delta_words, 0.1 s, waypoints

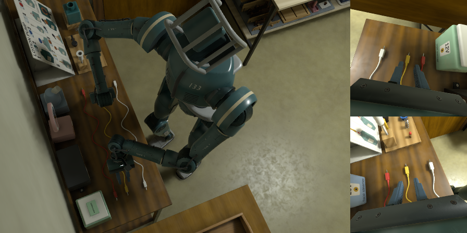R -183 1745 813, -18 82 55, 94 -1 33, 28. L -52 1751 389, 16 82 -55, -95 -2 -30, 28. Base. Camera 1811, 9 92 37, 99 -10 0

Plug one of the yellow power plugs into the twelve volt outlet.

R left 7 down 9 away 14 tipaway 0 L right 3 down 10 near 5 tipaway 0 B499500500
